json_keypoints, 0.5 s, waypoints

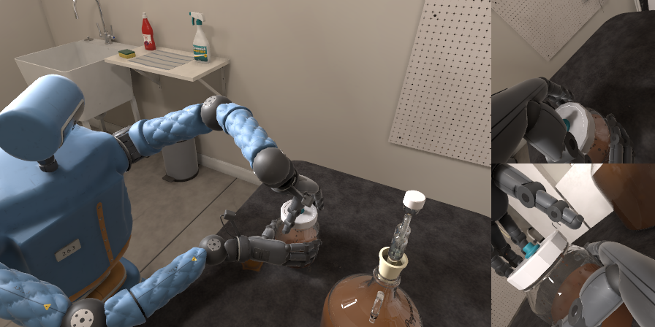R 686 282 77, 20 96 -17, 98 -21 -1, 96, tips 17 -8 122, 30 116 117, 6 111 123, -18 111 118. L 705 270 156, 0 -1 -100, -23 -97 1, 96, tips 17 14 121, 29 -107 123, 6 -109 124, -18 -108 120. Camera 901 -296 722, -44 69 -57, 85 52 -2
{"right": {"points": [661.8, 166.0, 97.4, 629.2, 293.7, 77.2, 742.7, 269.8, 76.3], "thumb": [16.9, -8.1, 122.0], "index": [30.1, 115.6, 117.3], "middle": [5.6, 110.9, 123.4], "ring": [-18.5, 111.5, 117.9]}, "left": {"points": [704.7, 271.2, 276.1, 691.5, 213.9, 156.5, 717.6, 326.9, 155.7], "thumb": [16.9, 14.4, 121.3], "index": [29.2, -107.4, 122.9], "middle": [5.6, -108.7, 124.3], "ring": [-18.1, -108.1, 120.3]}}

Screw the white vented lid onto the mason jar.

{"right": {"points": [663.9, 162.8, 93.7, 635.3, 290.0, 73.8, 742.1, 266.7, 72.3], "thumb": [14.2, 17.8, 124.0], "index": [32.1, 99.5, 123.3], "middle": [5.6, 95.3, 124.9], "ring": [-19.5, 104.5, 120.0]}, "left": {"points": [705.0, 271.2, 275.9, 691.8, 214.0, 156.3, 717.9, 327.0, 155.5], "thumb": [17.0, 14.4, 121.5], "index": [29.4, -107.4, 123.1], "middle": [5.6, -108.4, 124.7], "ring": [-18.5, -107.9, 120.3]}}
